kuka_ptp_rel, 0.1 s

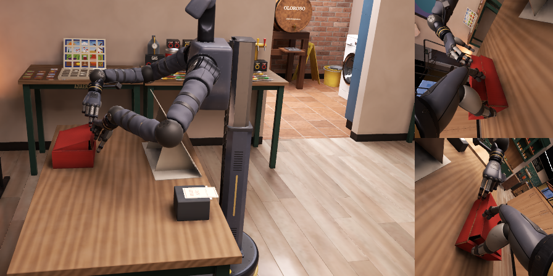R joints 56 35 -61 91 93 -62 -55, 534 -54 127, 13 15 -98, -7 99 14, 84, tips 15 -3 125, 24 96 126, 6 97 125, -10 41 66, -22 39 60. L joints 37 58 -58 119 61 -37 -33, 484 138 98, 45 -7 -89, -17 97 -16, 82, tips 15 2 125, 24 -95 126, 6 -95 126, -10 -41 66, -21 -39 60. Torso joints 683. Base. Camera 197 1906 790, -9 -93 -35, -100 7 5

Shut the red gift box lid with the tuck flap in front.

R: PTP_REL {A1 -0.58, A2 0.03, A3 -0.08, A4 -0.13, A5 -0.18, A6 0.39, A7 -0.45}
R: GRIP(83.5)
L: PTP_REL {A1 0.07, A2 1.64, A3 0.47, A4 1.49, A5 0.89, A6 -0.06, A7 0.20}
L: GRIP(82.8)
